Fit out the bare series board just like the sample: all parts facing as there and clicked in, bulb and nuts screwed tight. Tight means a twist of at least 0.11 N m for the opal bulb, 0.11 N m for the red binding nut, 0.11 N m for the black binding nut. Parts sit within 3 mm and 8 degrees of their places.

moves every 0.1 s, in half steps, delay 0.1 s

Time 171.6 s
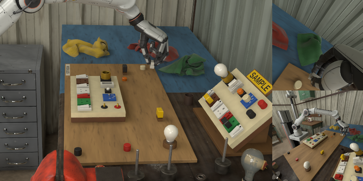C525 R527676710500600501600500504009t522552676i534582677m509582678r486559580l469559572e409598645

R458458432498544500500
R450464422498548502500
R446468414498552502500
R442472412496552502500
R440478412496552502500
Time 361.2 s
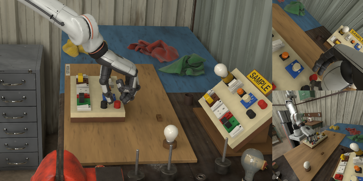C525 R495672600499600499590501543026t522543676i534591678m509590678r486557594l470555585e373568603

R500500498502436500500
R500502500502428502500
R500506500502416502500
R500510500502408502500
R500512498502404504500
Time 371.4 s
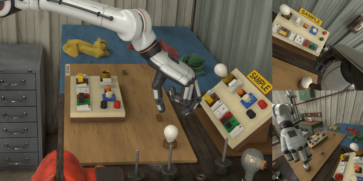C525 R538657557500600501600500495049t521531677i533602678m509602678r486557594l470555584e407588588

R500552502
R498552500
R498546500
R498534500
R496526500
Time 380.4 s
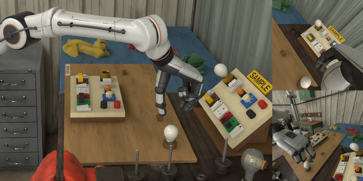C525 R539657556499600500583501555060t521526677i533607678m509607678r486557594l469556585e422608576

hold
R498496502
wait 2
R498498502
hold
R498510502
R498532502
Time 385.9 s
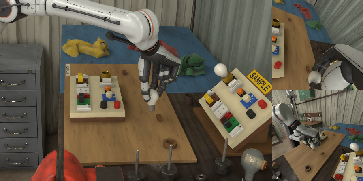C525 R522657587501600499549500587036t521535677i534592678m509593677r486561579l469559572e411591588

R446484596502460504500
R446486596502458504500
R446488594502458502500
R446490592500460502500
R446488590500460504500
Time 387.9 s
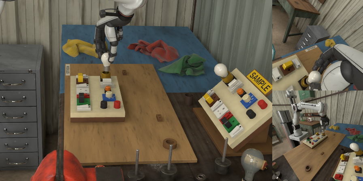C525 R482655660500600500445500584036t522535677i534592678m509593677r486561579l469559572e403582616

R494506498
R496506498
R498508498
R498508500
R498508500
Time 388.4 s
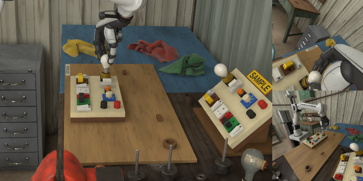C525 R481657660500600500445500584036t522535677i534592678m509593677r486561579l469559572e402582616

R498508500
R498508498
R498508498
R498504498
hold
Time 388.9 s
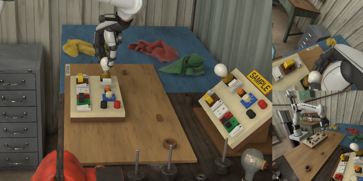C525 R481660660500600500445500584036t521536676i534592679m509593678r486561579l469559572e403582616

R498500498
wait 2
R498500498500518500500
R496500500500542500500t503515497
R496500500502568500500
R496500498502588498500
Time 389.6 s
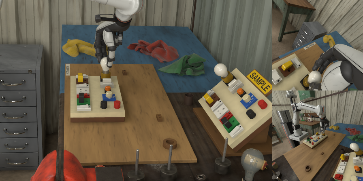C525 R481660660500600499458501591036t521535676i534592678m509593677r486561579l469559572e399579615

R496500498502592498500t503514498m499495499
R494500500502590498500
R494500500502582496500
R494502500500570496500t504514497i498491498
R494502500500562496500t505514497
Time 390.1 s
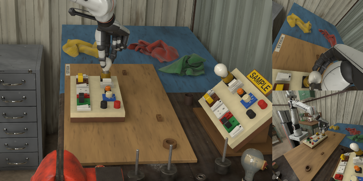C525 R481660660499600500537501593036t520535677i534592678m508593678r486561579l469559572e376569611

R496502500500558498500
R496502500500552498500
R494502502500546498500
R494502502500542498500
R496502502500542498500
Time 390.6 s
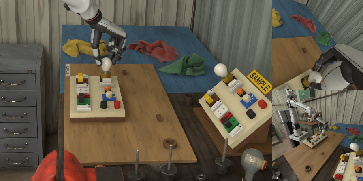C525 R481660660499600500578500562036t521536677i534593679m508594678r486561579l469559572e363567610

R496502502498542500500
R496502502498542500500
R496502502498540500500
R496502502500540500500
R496502502500542500500
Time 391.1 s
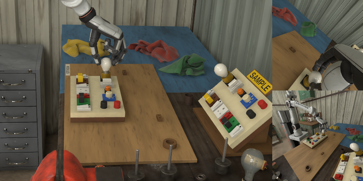C525 R481660660500600500596500527036t521536677i534593679m508594678r486561579l469559572e358566609

R496502502498546500500
R496502504498552500500
R496502504498560500500
R498502502498566500500
R498502502498576502500
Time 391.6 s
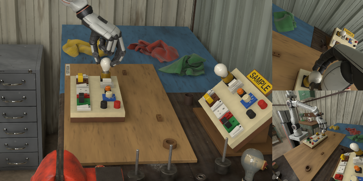C525 R481660660500600501598500480036t521537676i534593679m508594678r486561579l469559572e361567612

R498502502498590502500
R500502502498596502500t502512498i499489497
R500502502498598502500
R498504502500598502500
R498504502500598504500
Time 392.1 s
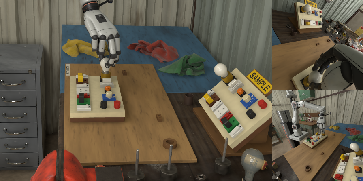C525 R481660660501600501552500414036t521536677i534593679m508594678r486561579l469559572e378572626

R500504502500596504500
R500504502500594504500
R498504502500572504500
R500504502500536502500
hold
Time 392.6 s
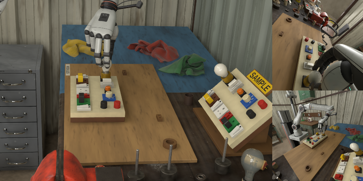C525 R481660660501600500470500405035t521537677i535593679m508594678r486561579l469559572e399586637

hold
R498504500502498502500t502509498i498491498m500495498
Rt501503499i499497499m500498499
R500502500500494500500t500499500i500501500m500501500
R498502502500490500500i500501500m500502500
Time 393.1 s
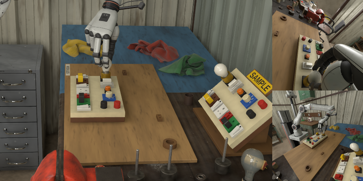C525 R481661660500600500467500406036t521536677i534593679m508594678r486561579l469559572e400586637

R498502500500482500500t500498500i500502500m500502500
R498502500500472500500t500498500i500502500m500502500
R498498500502446500500t500495500i500506499m500505500r500499502l500499502
R498496498502420500500t500494500i499511499m500508500l500499504
R498494498500406498500t500496500i499507499m501506500r500497508l500498504
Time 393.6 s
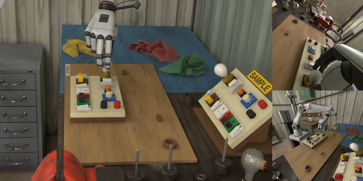C525 R481661660499600500492500400044t521533677i535598679m508598678r486561580l469559573e394582636

R500496498500404498500i499502500r500498506l501498508
R500496500502404498500l501498506
R498494498502404498500r500500503l500501504
R496494498502404498500i500499500r500500503l501500503
R496496498502402498500r500500503l501500502
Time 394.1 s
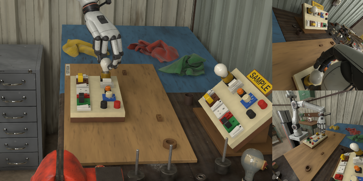C525 R481661660498600499574501432054t521529677i533604678m509604678r486558588l469556582e373570621

R498496498504414496500r500500503
R498494496504432496500r500500503l501499501
R498494496504446498500
R500496496502450498500r500499502l500499501
R500496496502454498500
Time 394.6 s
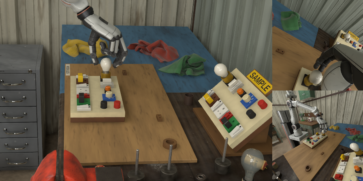C525 R480661660498600499600502500054t521529677i533604678m509604678r486558593l470556585e360566611

R500498496504458498500
R500496498504458498500
R500496498502458500500
R502496498502458500500
R502498498502458500500
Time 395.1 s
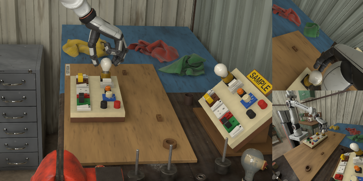C525 R481661660500600499591501541054t521529677i533604678m509604678r486557594l469555585e359566609

R500498498502456500500
R500498498502454502500
R500496498502454500500
R500498498502452500500
R500498498502444502500
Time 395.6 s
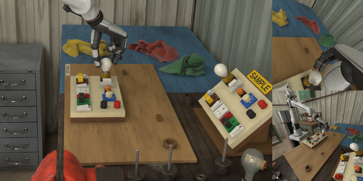C525 R481661660501600499566501575054t521529677i533604678m509604678r486557594l469555585e366567610

R500498498502434504500
R500498500502426502500
R500498500502418502500
R500500498500412504500
R500500498500408504500
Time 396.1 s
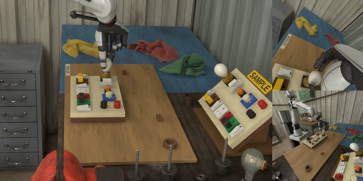C525 R481661660502600500508500600054t521529677i533604678m509604678r486557594l469555585e383571612

R500500500500410504500
R500500500500440506500
R500500500498476506500
hold
hold
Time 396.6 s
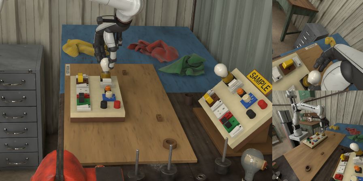C525 R481661660501600500448500585054t521529677i533604678m509604678r486557594l469555585e402581616

hold
hold
R498498498
hold
hold
R498498498
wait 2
Rt500505500i500495500m500495500
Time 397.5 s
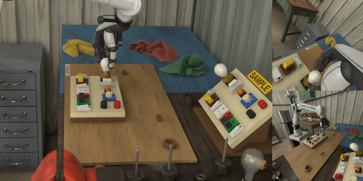C525 R481661660500600500448500586054t521529677i533604678m509604678r486557594l469555585e402582616

hold
Rt500505500i500495500m500495500
Rt500504500i500495500m500495500
Rt500504500i500495500m500495500
Rt500499500i500494500m500495500
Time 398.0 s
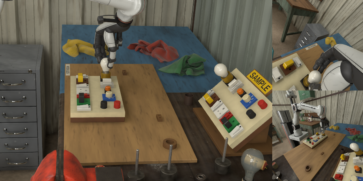C525 R481661660500600500448500586041t521534677i533596678m509597678r486557594l469555585e402582616

Ri500499500m500498500
Rt500506499i500498499m500498499r500500499l501500499
Rt501512498i499497499m500497499r500500496l501501496
Rt501515497i499494499m500495498
Rr500500496l501501496
Rt501514497i499493498m500493498r500500496l501501496
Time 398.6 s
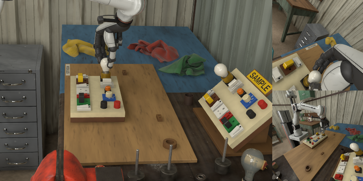C525 R481661660500600500448500586037t521536677i533594678m509595678r486557591l470556582e402582616

Rr500500496
Rr500501496l500501497
R498498500500506500500r500501496l500501497
R498498500500524500500
R498500498500548498500m499494498r499501496l500501497
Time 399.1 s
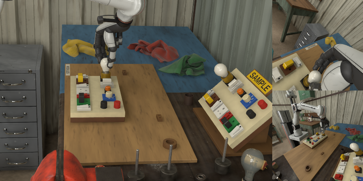C525 R481661660500600500450500586037t521536677i533594678m509594678r487557584l470558576e402581616

R498500498500574498500
R498500498502590498500
R498500498502590498500r500502499l500501498
R496498498500586496500
R496498498500576496500
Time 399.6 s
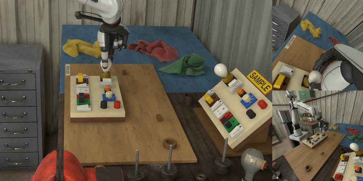C525 R481661660498600500515501599037t521536677i533594678m508594678r486559580l469559573e383572611

R496498498500566496500r499502499
R498498500500562496500
R496498500500558496500
R496498498498548496500
R498500498498542498500
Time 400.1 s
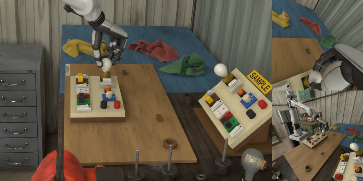C525 R481661660499600501571501571036t520536676i533594678m508594678r485561579l469560572e365567610

R498498500498542498500
R498498498498542498500
R498500498498540498500
R498500500498540498500
R498500500498540500500
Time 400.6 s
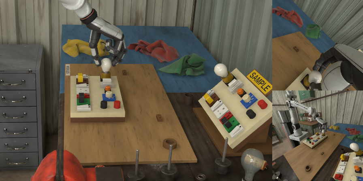C525 R481661659499600501593500538036t521537676i533594678m508595678r485561579l469560572e359566609

R498500500498542500500
R498500500498542500500
R498500500498548500500
R498500498498556500500
R498500498498560500500
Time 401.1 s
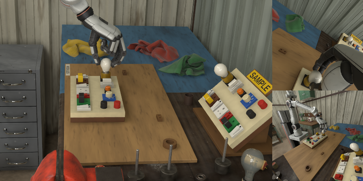C525 R481661660500600501600501497036t520537676i533594678m508595678r485561579l469560572e359566610

R498500500498570500500
R500500500498584500500
R500500500498592502500
R500500500498596502500
R500500500498598502500
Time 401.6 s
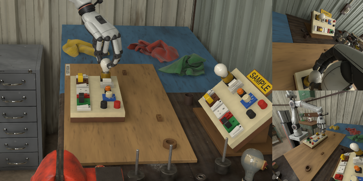C525 R481661660501600502574500433036t521537676i533594678m508595678r485561579l469560572e371569620

R500500500498596504500
R500500500498596504500
R500500498498594504500
R500500498500588502500
R500500500500558502500
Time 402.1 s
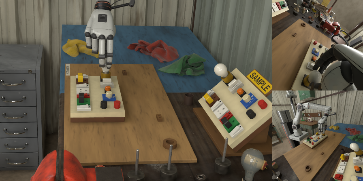C525 R481661660501600500492500400036t521537676i534594678m508594678r485561579l469560572e394581635

hold
R498500500502502502500
hold
hold
Rt501510498i499494499m500494498
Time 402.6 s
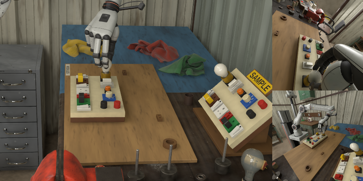C525 R481661660500600500467500406036t521537676i534594678m508595678r485561579l469560572e400586638

R500500498500498500500t501504499i500498499m500498499
R500500498500494500500t500499500i500501500m500501500
R498500498500490500500t500499500i500501500
R498500498500484500500t500498500i500502500m500502500
R498500498500472500500t500498500i500502500m500503500
R498496498500446500500t500495500i500505500m500507500r500499501l500499501
